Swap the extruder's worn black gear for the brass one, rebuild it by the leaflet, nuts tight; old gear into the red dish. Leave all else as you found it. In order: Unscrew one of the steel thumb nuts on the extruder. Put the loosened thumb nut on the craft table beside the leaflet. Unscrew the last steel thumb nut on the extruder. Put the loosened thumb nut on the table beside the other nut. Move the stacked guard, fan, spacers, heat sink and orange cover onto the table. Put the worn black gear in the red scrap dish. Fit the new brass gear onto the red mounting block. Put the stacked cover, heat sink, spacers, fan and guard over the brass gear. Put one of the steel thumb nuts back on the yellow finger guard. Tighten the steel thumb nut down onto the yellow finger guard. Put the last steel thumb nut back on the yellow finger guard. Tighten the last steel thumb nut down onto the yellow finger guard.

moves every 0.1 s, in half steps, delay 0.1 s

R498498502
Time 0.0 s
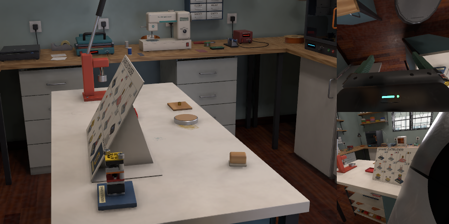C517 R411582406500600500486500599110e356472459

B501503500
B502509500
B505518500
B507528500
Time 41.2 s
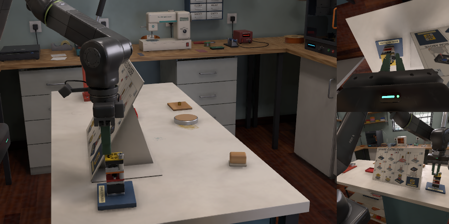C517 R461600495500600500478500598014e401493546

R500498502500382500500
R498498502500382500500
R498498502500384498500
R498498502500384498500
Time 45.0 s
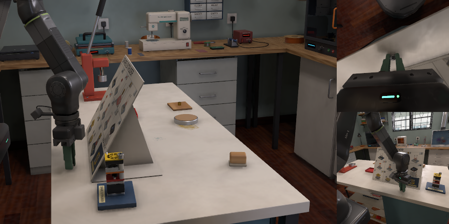C517 R429629537499600500511500599014e399486563

hold
R498498500500500498511
hold
R498498502500500500500
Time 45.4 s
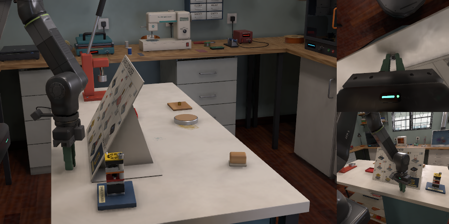C517 R429629537500600500511500599018e399486563

hold
hold
hold
R498476500
R498450500
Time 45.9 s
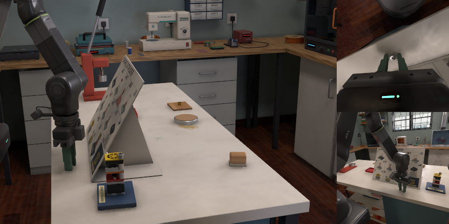C517 R429629537500600500511500599025e399486563

R498424502
R498406502
R500396500500502500500
R504398494500510500535
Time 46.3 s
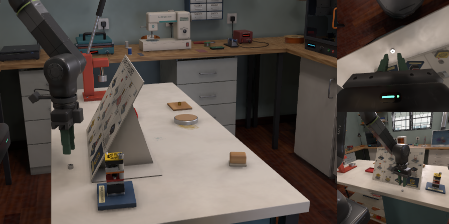C517 R429614537500600500511500599025e386478566

R515416479500538500500
R528436461500566500500
R538464450500584502500
R541486446500590502500
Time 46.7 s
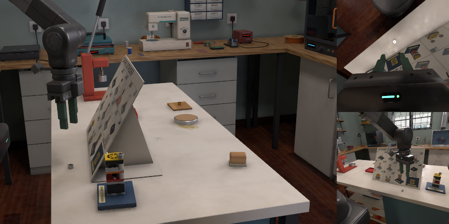C517 R432595533500600500538500593053e375473568

R541498444500592500500
R541498446500594498500
R539498446500594498500
R539500446500594500500
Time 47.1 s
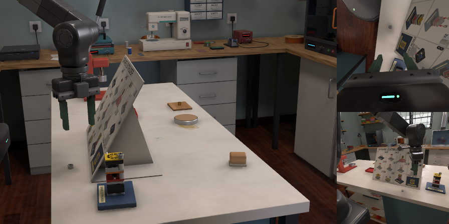C517 R441593520500600500589500546060e382477562

R541500446500592500500
R541500446498592500500
R539498448498594500500
R541498448500594498500
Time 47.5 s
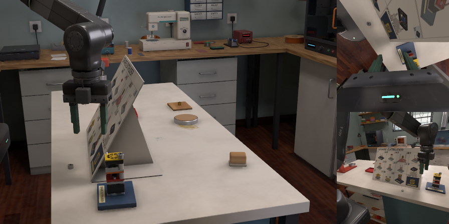C517 R451593508499600500597501477060e390483555

R542498450500592498500
R544498452498592500500
R544498454498592500500
R544498460500588498500
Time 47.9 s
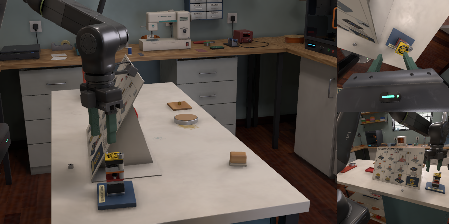C517 R460593496500600500558501419060e398490548

R535498470500570498500
R525498481498548500500
R515498489498528500500
R508498494500516500500
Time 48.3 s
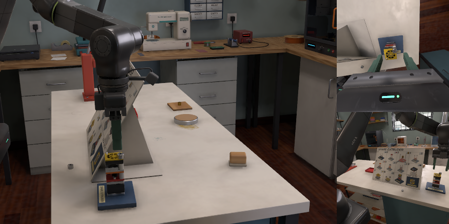C517 R469593489500600500509500400060e404496544

hold
hold
hold
R498512502498500498465
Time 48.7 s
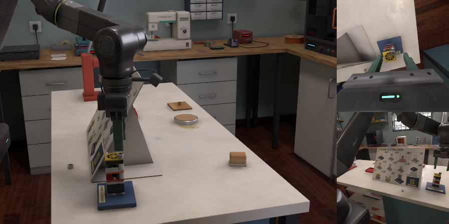C517 R470593488500600500501500400060e405498543

R498528502
R498532504500500500500
R498526502
R496518502
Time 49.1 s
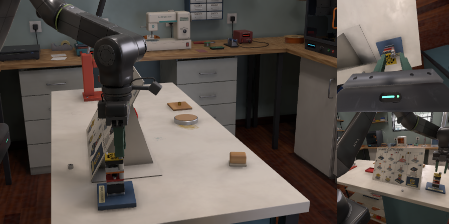C517 R470599488500600500501500400028e406499542

R496510502
R498504502
hold
hold
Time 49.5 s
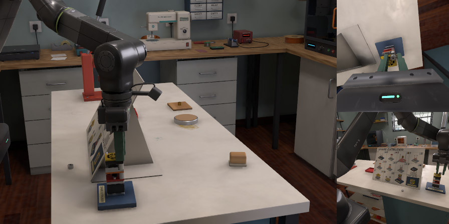C517 R470601488500600500501500400025e407500542

R498496502500500500483
hold
R498498502
hold
hold
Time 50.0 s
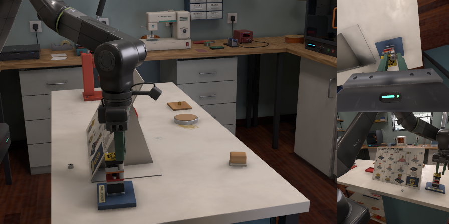C517 R470601488500600500501500400017e407500542

hold
hold
hold
R498498502500452500500
R498498502500406500500
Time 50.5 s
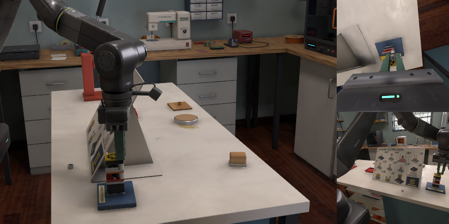C517 R470601488500600500506500400015e407500542

R498498502500390500500
R498498502500388500500
R498498502500388500500
R498498502500390500500
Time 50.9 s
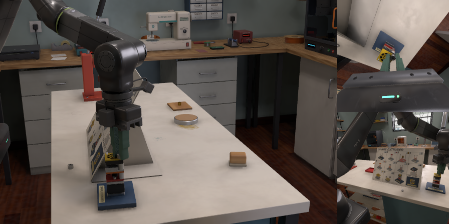C517 R470601488500600500578500437014e407500542

R498498502500390500500
R498498502500388500500
R498498502500388500500
R498498502500390500500
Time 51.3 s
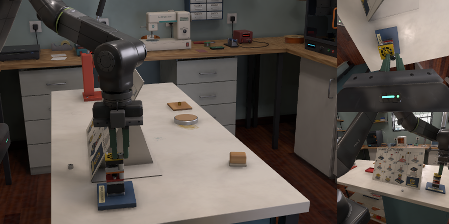C517 R470601488500600500599500517014e407500542

R498498502500390500500
R498498502500388500500
R498498502500388500500
R498498502500390500500
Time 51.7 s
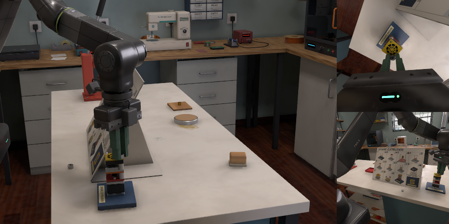C517 R470601488500600500552500585014e407500542

R498498502500390500500
R500498502498388500500
R500498502498388500500
R500498502500388500500
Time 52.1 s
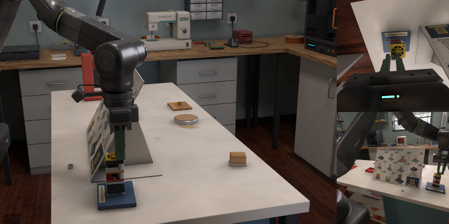C517 R470601488500600500471500596014e407500542

R498498502500390500500
R498498502500390500500
R498498502500388500500
R498498504500388500500
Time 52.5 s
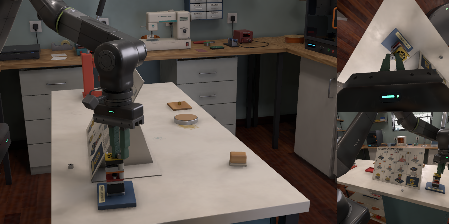C517 R470601488500600500409500542014e407500542

R498498504500390500500
R498498504500390500500
R498498504500388500500
R498498504500396500510
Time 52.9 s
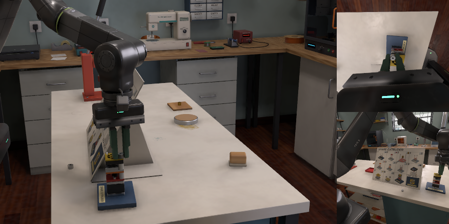C517 R470601488500600500409500460014e407500542

R498498504500434500506
R498498502500472500500
hold
R498498502500508500500
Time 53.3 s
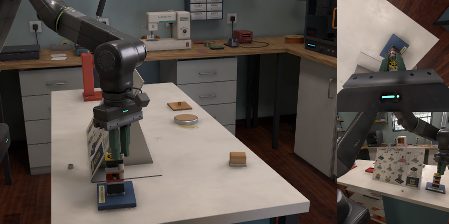C517 R470601488500600500433500426021e407500542

R498498502500550500500
R498498502500594500500
R498498502500614500500
R498498502500616500500
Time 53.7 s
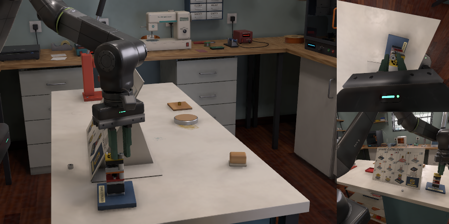C517 R470601488500600500406500465020e407500542

R498498502500616500500
R498498502500618500500
R498498502500618500500
R498498500500618500500
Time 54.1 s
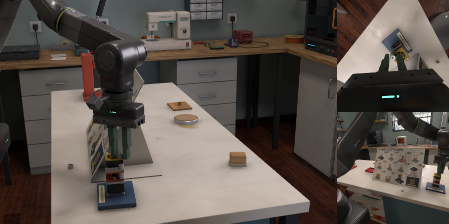C517 R470601488500600500414500551020e407500542

R498498500500616500500
R498498502500616500500
R498498502500618500500
R498496502500618500500
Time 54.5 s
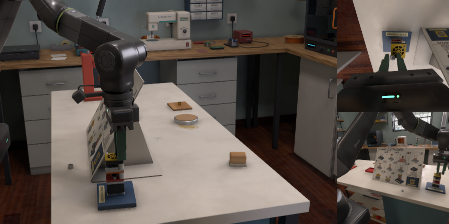C517 R470601488500600500486500599020e407500542

R498498502500616500500
R498498502500616500500
R498498502500618500500
R498498502500618500500
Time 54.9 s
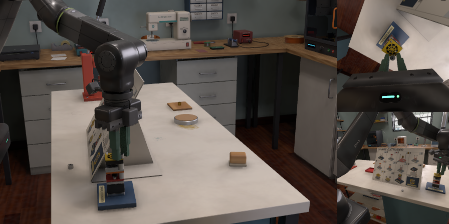C517 R470601488500600500568500573020e407500542

R498498502500616500500
R498498502500616500500
R498498502500616500500
R498498502500618500500
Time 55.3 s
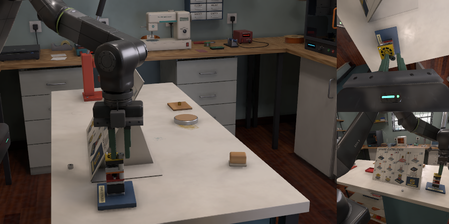C517 R470601489500600501600500493020e407500542

R498498500498618500500
R498498500498616500500
R498496502500616498500
R498496502500618498500
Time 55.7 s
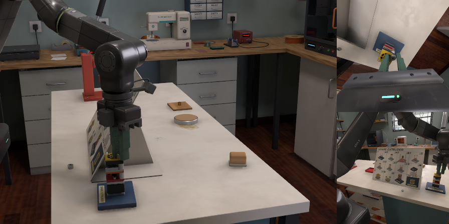C517 R470601488500600500557500418020e407500542

R496498502500618500500
R498500502500608500489
R498498502500570500500
R498498502500528500500
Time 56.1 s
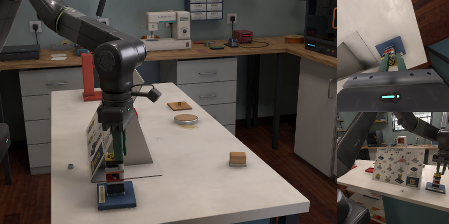C517 R470601488500600500479500402020e407500542

hold
R498498502500502500500
hold
hold
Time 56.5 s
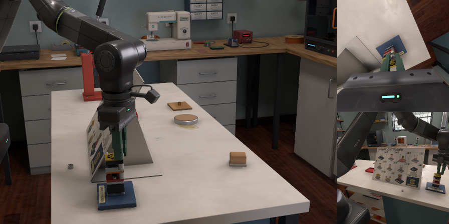C517 R470601488500600500472500404014e407500542

R498498502500450500500
R498498502500400500500
R498498502500384500500
R498498502500384500500
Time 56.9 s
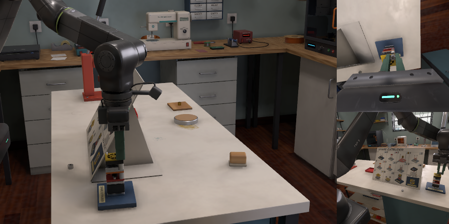C517 R470601488500600500520500402014e407500542

R498498502500382500500
R498498502500382500500
R498498502500384500500
R498498502500384500500
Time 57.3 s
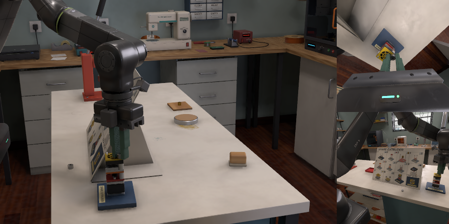C517 R470601488500600500589500454014e407500542

R498498502500382500500
R498498502500382500500
R498498502500384500500
R498498502500384500500
